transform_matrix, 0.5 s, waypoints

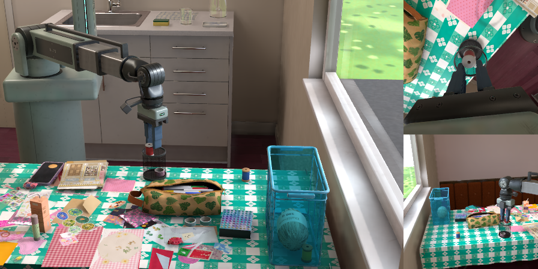R 605 432 119, 0 0 -100, -80 -60 0, 24. Camera 2239 443 828, -92 8 -39, 8 100 0
matrix: 0.600 -0.800 0.000 0.605 -0.800 -0.600 0.002 0.432 -0.001 -0.001 -1.000 0.119; gripper: 0.024

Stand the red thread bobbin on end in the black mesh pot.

matrix: 0.600 -0.800 0.000 0.605 -0.800 -0.600 0.002 0.431 -0.001 -0.001 -1.000 0.071; gripper: 0.022
